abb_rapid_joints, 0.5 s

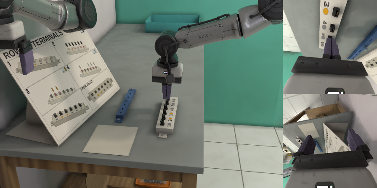R joints 22 -10 12 96 -15 -115 -14, 507 -246 265, 0 0 -100, 0 -100 0, 94. L joints 27 31 -102 107 22 -73 94, 178 100 61, 0 0 -100, 0 -100 0, 1. Torso joints 581. Camera 1155 193 519, -89 -16 -42, -17 99 -2
T_ROB_R: MoveAbsJ [21.9,-9.6,12.0,95.9,-14.6,-115.2,-14.1], vmax, fine, tool0;
T_ROB_R: g_MoveTo 94.0;
T_ROB_L: MoveAbsJ [27.1,31.3,-101.6,107.4,21.6,-72.8,93.9], vmax, fine, tool0;
T_ROB_L: g_MoveTo 1.1;
Set_torso [581.1];

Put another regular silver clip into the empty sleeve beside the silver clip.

T_ROB_L: MoveAbsJ [26.5,30.7,-101.6,105.0,21.3,-71.3,93.4], vmax, fine, tool0;
T_ROB_L: g_MoveTo 0.0;
